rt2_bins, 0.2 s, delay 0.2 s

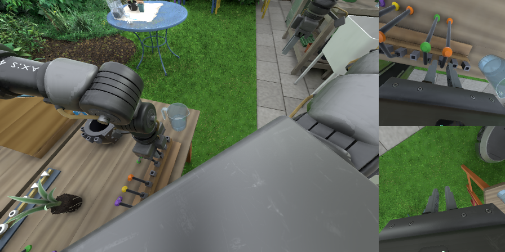R 395 -705 262, 12 7 -99, -54 84 0, 16. L 316 -25 112, -3 -3 -100, 69 -73 0, 24. Base. Camera 110 -36 552, 46 -28 -84, -51 -86 0

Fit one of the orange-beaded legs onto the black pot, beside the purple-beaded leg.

0 128 128 128 128 128 128 218 128 128 128 128 128 128 255 128 128 128
